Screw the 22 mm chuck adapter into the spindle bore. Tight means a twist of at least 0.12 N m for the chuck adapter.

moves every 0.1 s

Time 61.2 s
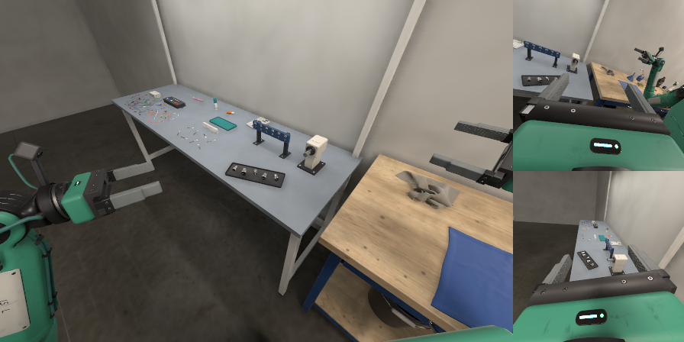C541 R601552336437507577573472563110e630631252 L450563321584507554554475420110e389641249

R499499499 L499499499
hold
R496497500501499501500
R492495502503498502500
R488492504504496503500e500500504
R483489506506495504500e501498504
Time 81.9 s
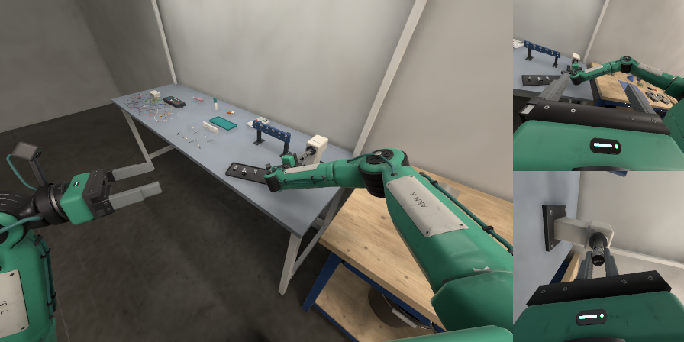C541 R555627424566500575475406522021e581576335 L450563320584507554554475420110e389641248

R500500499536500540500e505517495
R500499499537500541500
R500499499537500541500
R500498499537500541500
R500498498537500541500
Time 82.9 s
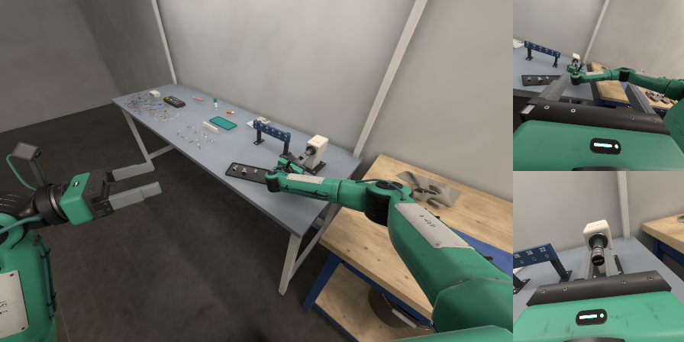C541 R555628424567500575574517434021e587596327 L450563320584507554554475420110e389641247

R501496497537501541500
R501497497537501541500
R501497497537501541500e496516493
R501497497537501540500
R502497497537501541500
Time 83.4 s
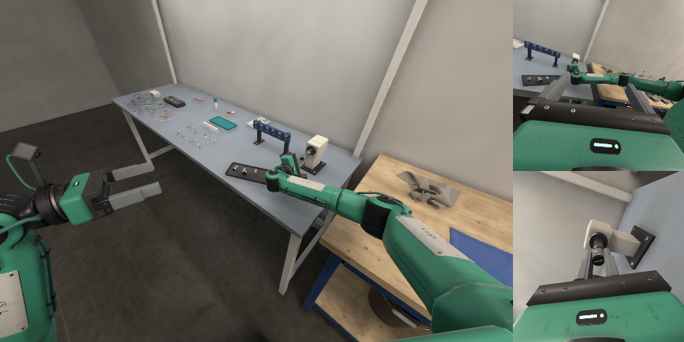C541 R555628424567500575526594477021e587605322 L450563320584507554554475420110e389641247

R502497497537501541500
R502498497537501541500e494514493
R502498497537501541500
R502499497536501541500
R502499497533501538500
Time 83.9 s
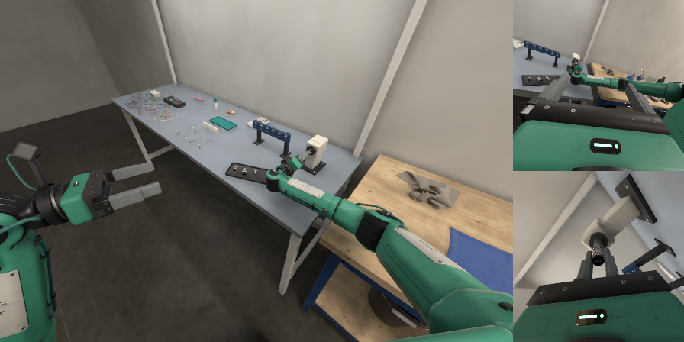C541 R555628425566500575453577542021e585614318 L450563320584507554554475420110e389641248

R502499497521501524500
hold
hold
R501499497500501501500
hold
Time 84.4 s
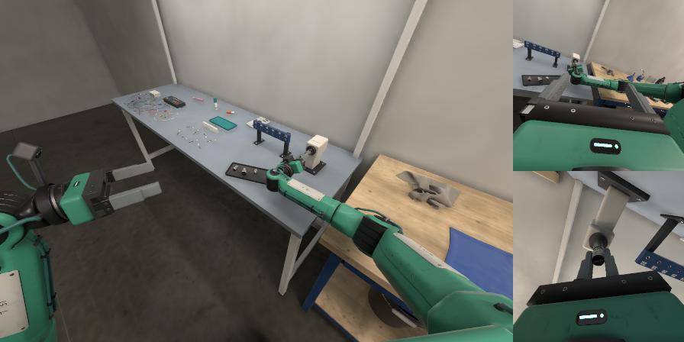C541 R555628424567500575438556555021e583616316 L450563320584507554554475420110e389641248

hold
R501499498500500500500
hold
hold
hold
R501499499500500500500
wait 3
R501499499500500500510
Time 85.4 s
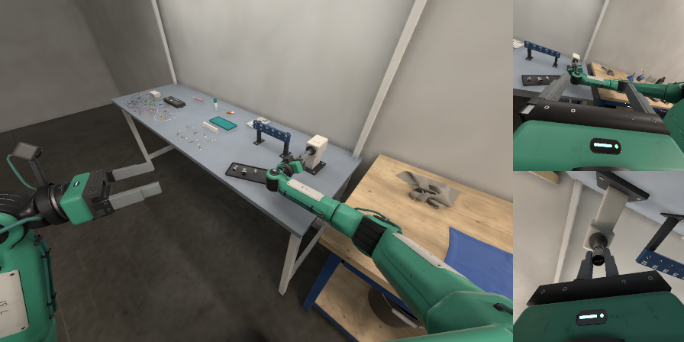C541 R555628425567500575438555556021e583617316 L450563320584507554554475420110e389641248

hold
hold
R500499498489500488500
R500499498473500471500
R501499498465500462500
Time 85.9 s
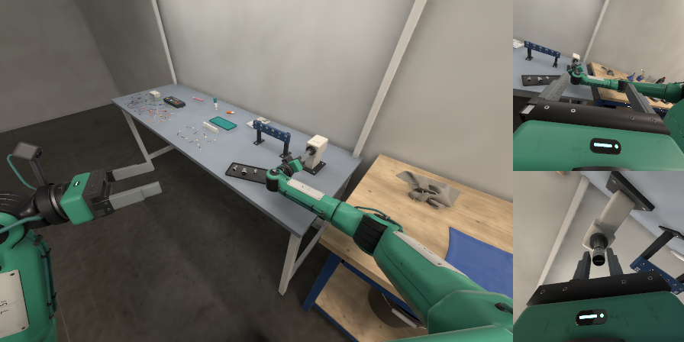C541 R555628424567500574452576543031e584615318 L450563320584507554554475420110e389641248

R501499498464500460500
R500500499463500460500e502483511
R501499499463500459500
R501498499464500460500
R501499499463500460500
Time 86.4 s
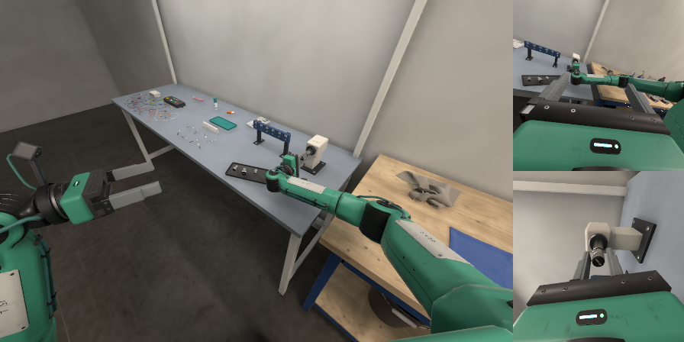C541 R555628424567500574525594478031e586606322 L450563320584507554554475420110e389641248

R501499499463500460500
R500499499463500459500e498481510
R500499499463500459500
R501498499463500459500
R501499499463500460500
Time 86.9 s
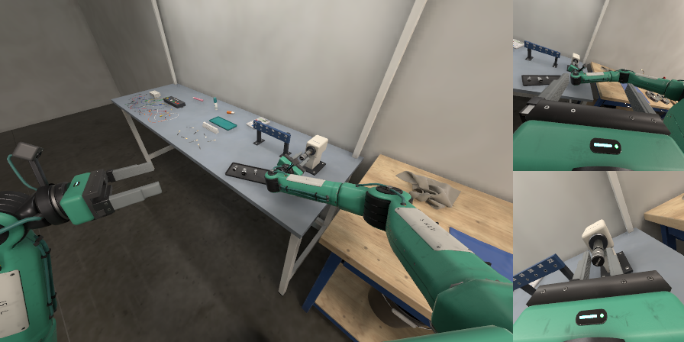C541 R555628424567499575573519435031e587597327 L450563320584507554554475420110e389641248

R501499499463500460500
R500499499463500459500
R500499499463500460500e493480509
R500499498463501460500
R500499499463500460500
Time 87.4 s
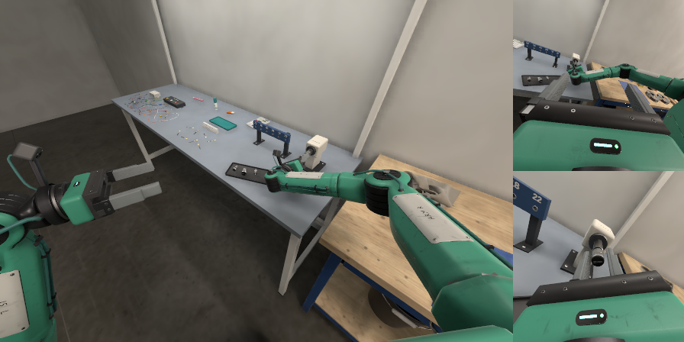C541 R555628424567499575548425456031e585587331 L450563320584507554554475420110e389641248

R501499499463500460500
R501498499463500460500
R501499499463500460500
R500499499463500460500e487480507
R500499498472500471500
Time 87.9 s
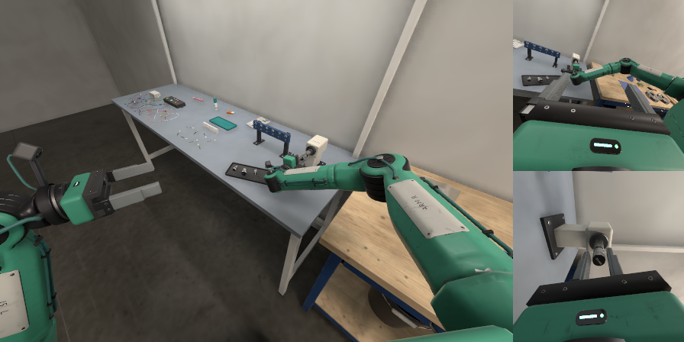C541 R555628424566499575475405521031e580576335 L450563320584507554554475420110e389641248

R501498499487501487500
hold
R501500499500500500480
hold
hold
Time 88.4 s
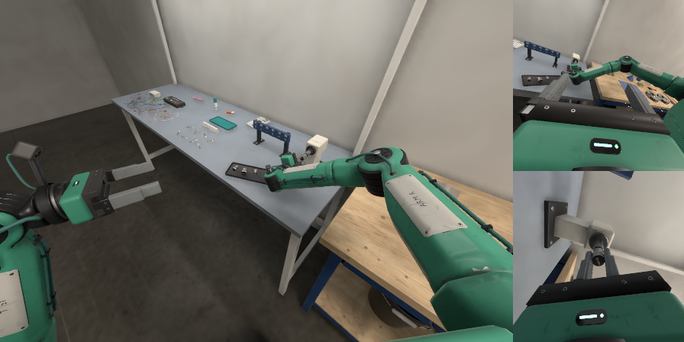C541 R555627425566500575464412531021e579574335 L450563320584507554554475420110e389640248

hold
R501499498500500501500
R500500498510500511500
R500500498525500528500e502512498
R500499498535500538500
R500499498537500541500
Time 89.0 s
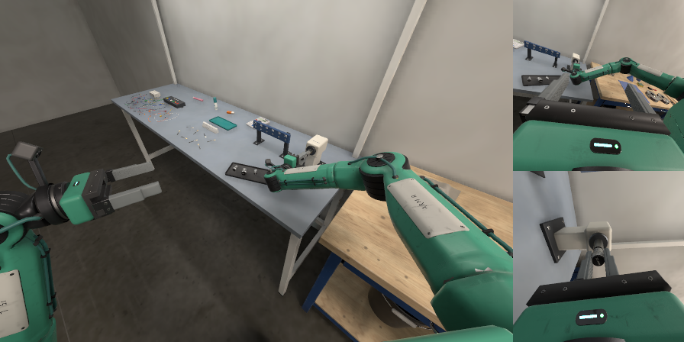C541 R555628424566500575498400502021e581578334 L450563320584507554554475420110e389641248

R500499498538500542500
R500499499538501541500
R500498498538500541500
R500498498538500541500
R500498498538501541500
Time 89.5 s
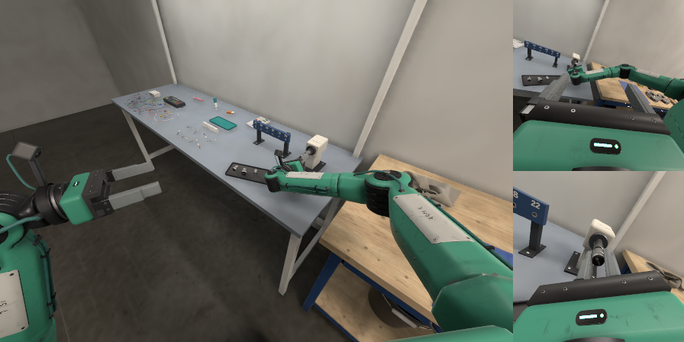C541 R555628424566499575564448443021e586589330 L450563320584507554554475420110e389640248

R500497498537501541500e499517494
R500497498537501541500
R500497498538501541500
R500497498538501541500
R500497498538501541500
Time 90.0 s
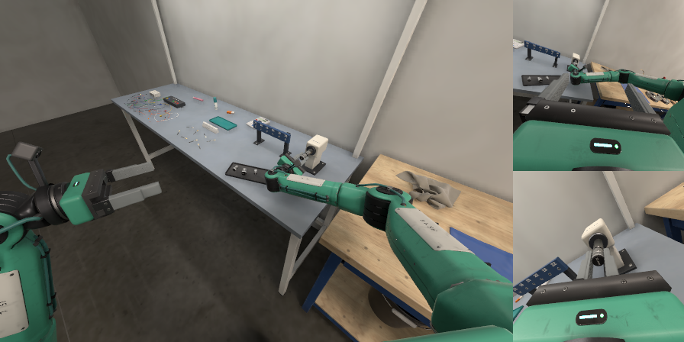C541 R555628424567500574569538438021e587599326 L450563320584507554554475420110e389641248

R500497498537501541500e496515493
R500497497537501541500
R500497497538501541500
R500498497538501541500
R500498497537501541500e494515493
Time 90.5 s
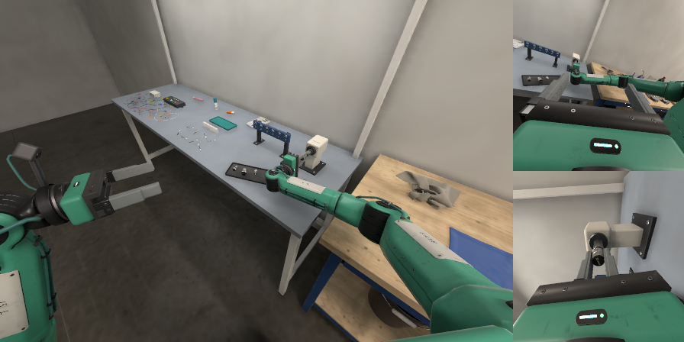C541 R555628424567500574502600498021e586609321 L450563320584507554554475420110e389641247

R500498497537501541500
R500498497538501542500
R500498498537500542500
R500499498527500530500e494509495
R500499498512501514500
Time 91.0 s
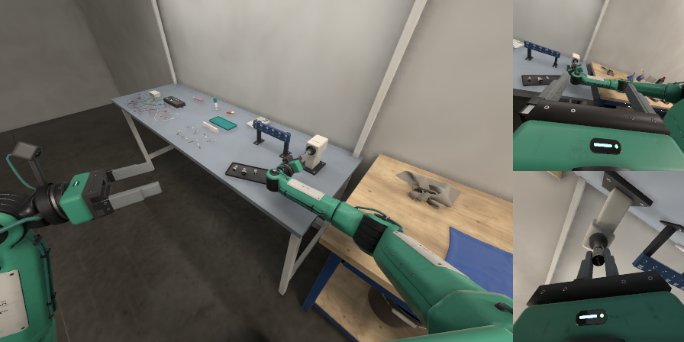C541 R555628425567500575440560553021e583616317 L450563320584507554554475420110e389640248

hold
hold
R500499498500500500510
hold
hold
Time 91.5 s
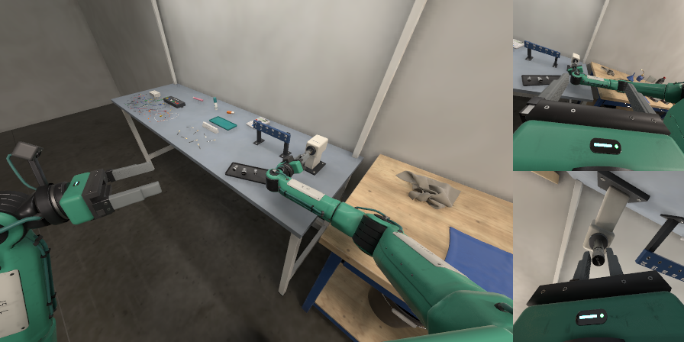C541 R555628425567500575438556555031e583616317 L450563320584507554554475420110e389641248

hold
R501499499496500496500
R501499499482500481500
R501498499469500467500
R501498499464500461500
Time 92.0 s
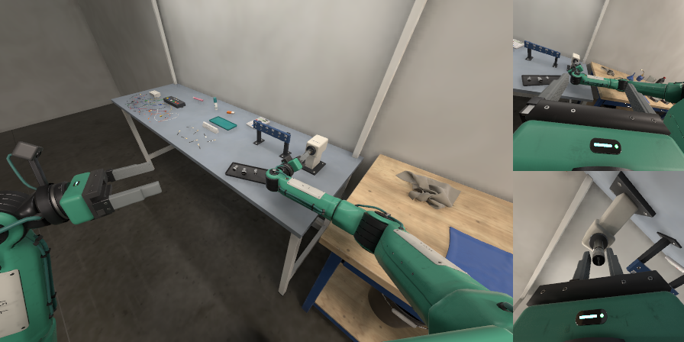C541 R555628425567501574451576543031e584613318 L450563320584507554554475420110e389640248

R500499499463500459500e502483510
R501499499463500459500
R501499499463500459500
R501500499463500460500
R501499499463500460500e500482510
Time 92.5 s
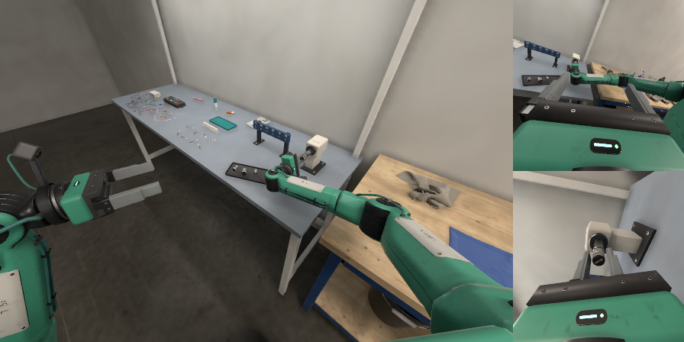C541 R555628424567500574524594478031e586605323 L450563320584507554554475420110e389641248

R501498499463500459500
R501498499463500459500
R501499498463500460500
R500499498463500460500
R500499499463500460500e495481509
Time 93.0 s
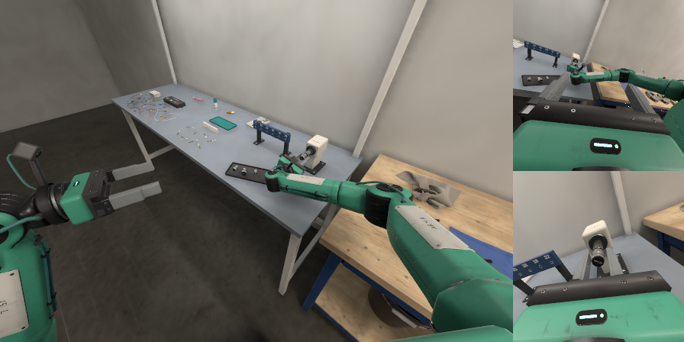C541 R555628424567499574574509433031e587596328 L450563320584507554554475420110e389641248

R500499499463500460500
R501499499462500459500
R501499499462500459500
R500499499463500460500
R500499499463500460500
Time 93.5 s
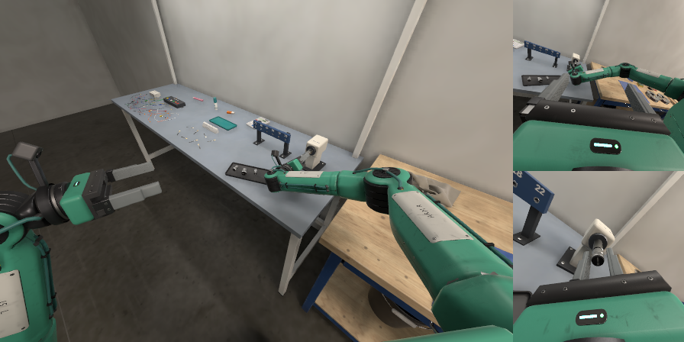C541 R555628424566499575542418462031e584585332 L450563320584507554554475420110e389641248

R501499499463500460500e489480508
R501499499463500460500
R500499499463500460500
R500499498466500464500
R501499498480500479500
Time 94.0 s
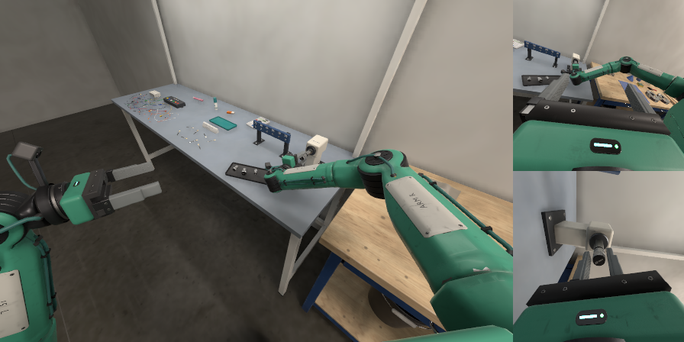C541 R555628424566500575470408526031e580575335 L450563320584507554554475420110e389641248

hold
R501499499
R501499499500500500480
hold
R500499499
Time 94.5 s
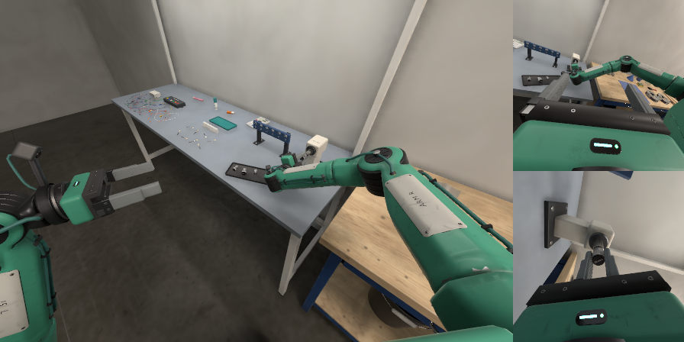C541 R555627424566500575464412531021e579574335 L450563320584507554554475420110e389641248

hold
R500500499504500505500
R500500499517500519500
R500500499530500534500
R500500499536500540500
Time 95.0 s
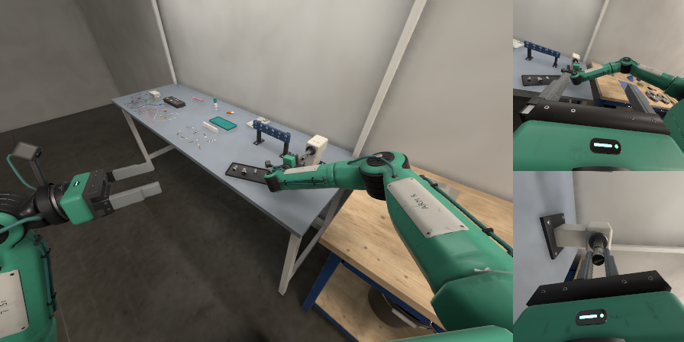C541 R555628425566500575483403515021e581578334 L450563320584507554554475420110e389641248

R500499499537500541500
R500499499537500541500
R500498499538501542500e503518494
R500498499538500541500
R500498499537500540500
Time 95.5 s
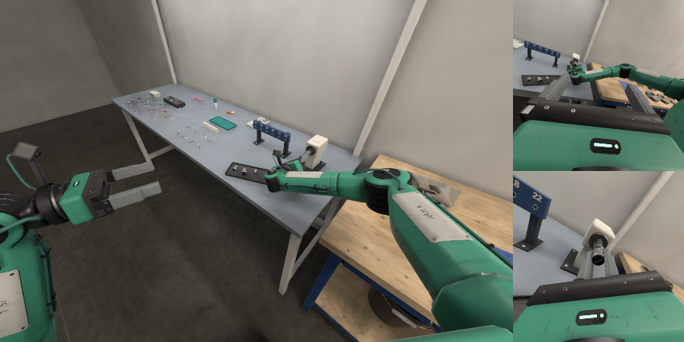C541 R555628424566499575559440447021e585588331 L450563320584507554554475420110e389640248

R500497499537500541500
R500497499538501541500
R500497498538501541500e498516494
R500497498537500541500
R500497498537501541500
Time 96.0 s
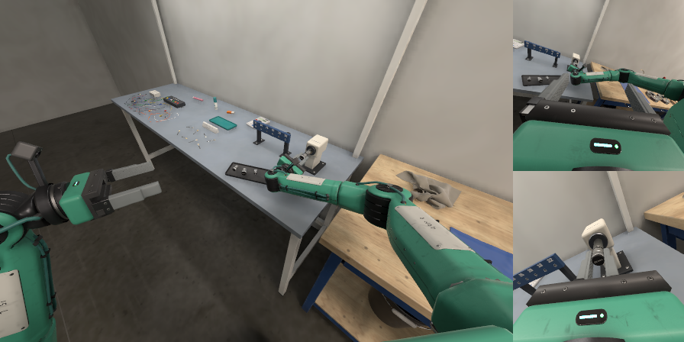C541 R555628424567500575569539439021e587598326 L450563320584507554554475420110e389640248

R501497498537501541500
R501497498537501541500
R501497498537501541500e495515493
R501497498537501540500
R501498498537501541500
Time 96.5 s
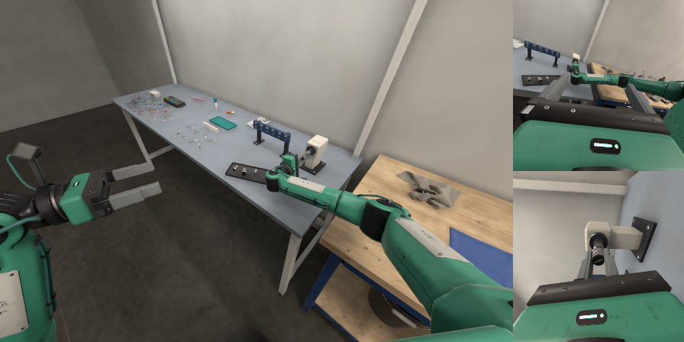C541 R555628424567500575510599491021e586607321 L450563320584507554554475420110e389641248

R501498498537501541500
R501498498537501541500e493514493
R501498498537501541500
R501499498533501537500
R501499498520500523500
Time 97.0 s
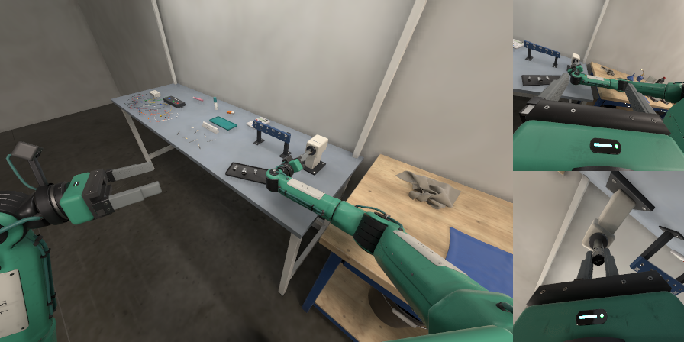C541 R555628425567500574442563552021e584615317 L450563320584507554554475420110e389640248

hold
hold
R500499498499500500510
hold
hold
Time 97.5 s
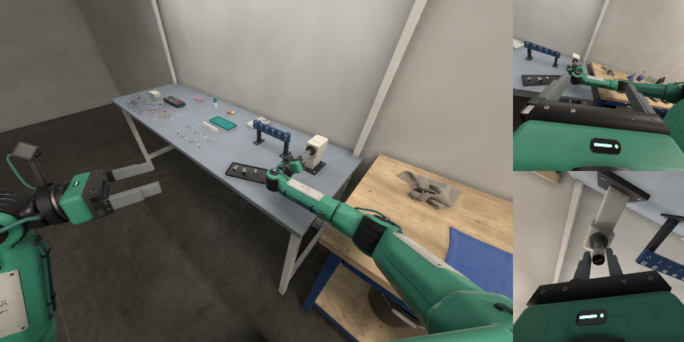C541 R555627424567500574438556555031e583616317 L450563320584507554554475420110e389641248

hold
hold
R501500499490500489500
R501500499475500473500e502488508
R501499499466500463500
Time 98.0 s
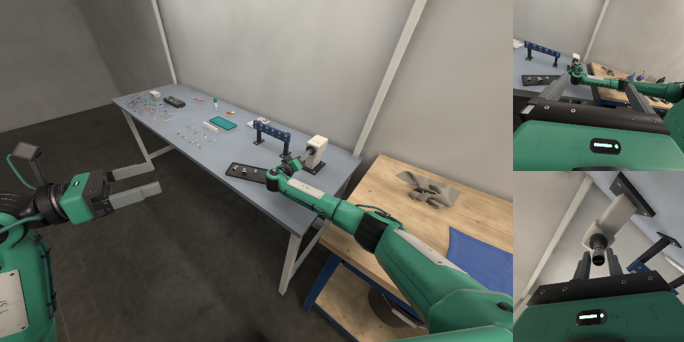C541 R555628425567500574457582538031e584614318 L450563320584507554554475420110e389641248

R501498499463500459500
R500499499463500459500
R501499499463500459500e501483510
R501499499463500460500
R501498499463500460500
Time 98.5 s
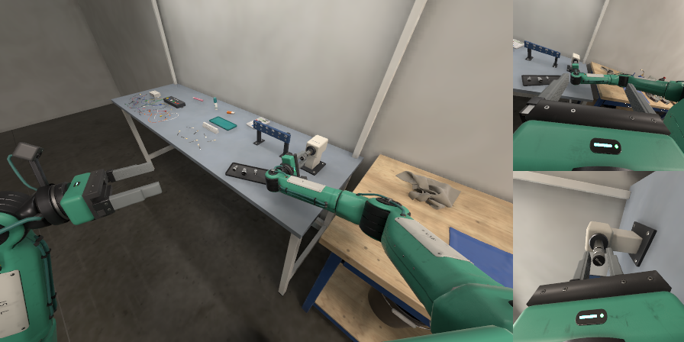C541 R555628424567500574532590472031e586606323 L450563320584507554554475420110e389641248

R500499498463500460500
R500499499463500460500e498482510
R501499499463500460500
R501499499463500460500
R501499499463500459500
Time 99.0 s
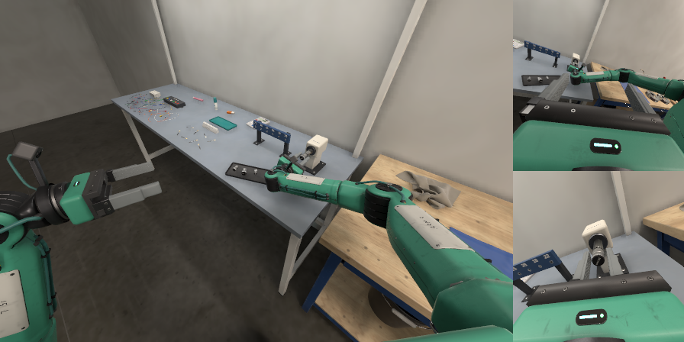C541 R555628424567500574574509433031e586596327 L450563320584507554554475420110e389641248

R501498499463500460500
R500499498463500460500e495481508
R500499498463500460500
R500499499463500460500
R500499499462500460500
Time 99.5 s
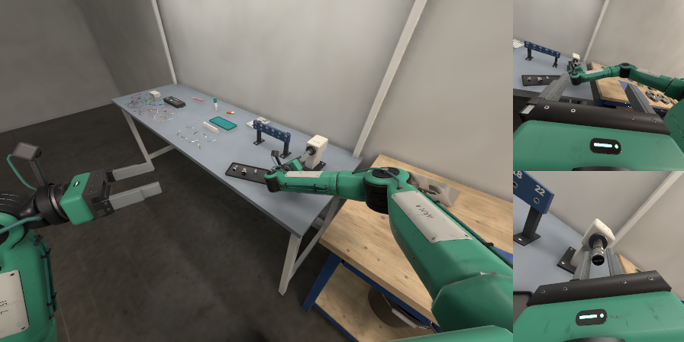C541 R555628424567499574543418461031e584586332 L450563320584507554554475420110e389641248

R501499499462500460500
R501499499463499459500
R501499499463499460500e489480507
R500499499463500461500
R500498499473501471500
